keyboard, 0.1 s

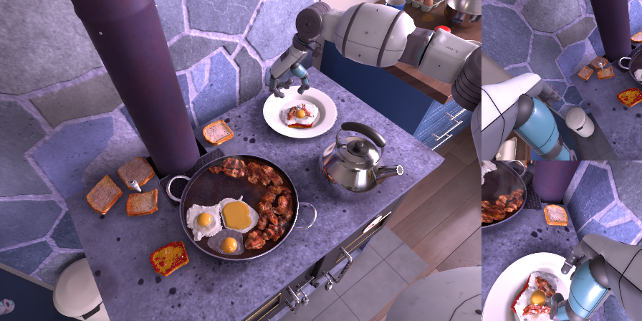R 124 719 808, 29 96 -4, -95 29 11, 26, tips 25 28 144, 25 93 148, 8 55 109. L -384 505 37, 0 100 0, 56 0 -83, 119, tips 21 14 152, 30 -130 154, 6 -130 154. Base. Camera 839, -6 80 59, 100 7 0

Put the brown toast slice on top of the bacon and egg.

R> z80 thumb -2 -8 -1 index 2 3 -1 middle 1 25 3
